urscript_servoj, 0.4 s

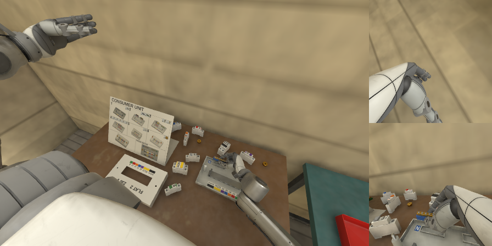R joints 24 21 -65 85 -14 -19 104, 561 99 67, 2 74 -68, 98 12 16, 0, tips 17 40 133, 17 63 135, 7 49 68, -11 46 60. L joints -25 54 74 123 -95 52 -87, 379 539 670, 84 -53 7, -54 -84 7, 104, tips 9 10 133, 25 -112 135, 6 -113 135, -11 -113 131. Torso joints 933. Base. Head 33 46. Camera 119 45 773, 58 38 -72, 55 -84 0
servoj([0.4227, 0.3642, -1.1329, 1.4808, -0.2435, -0.3402, 1.8103]) # right
rq_move(254) # right
set_thumb([0.017, 0.040, 0.133]) # right
set_index([0.017, 0.063, 0.135]) # right
set_middle([0.007, 0.049, 0.068]) # right
set_ring([-0.011, 0.046, 0.060]) # right
servoj([-0.4352, 0.9369, 1.2948, 2.1515, -1.6520, 0.9124, -1.5208]) # left
rq_move(0) # left
set_thumb([0.009, 0.010, 0.133]) # left
set_index([0.025, -0.112, 0.135]) # left
set_middle([0.006, -0.113, 0.135]) # left
set_ring([-0.011, -0.113, 0.131]) # left
set_torso([0.933])
set_base([0.000, 0.000, 0.0000])
set_head([0.5779, 0.8053])

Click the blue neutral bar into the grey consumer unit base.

servoj([0.2356, 0.1940, -0.8856, 1.2673, -0.4570, -0.0400, 1.6785]) # right
rq_move(255) # right
set_thumb([0.020, 0.065, 0.122]) # right
set_index([0.022, 0.039, 0.124]) # right
set_middle([0.007, 0.048, 0.068]) # right
servoj([-0.4350, 0.9369, 1.2941, 2.1526, -1.6539, 0.9118, -1.5190]) # left
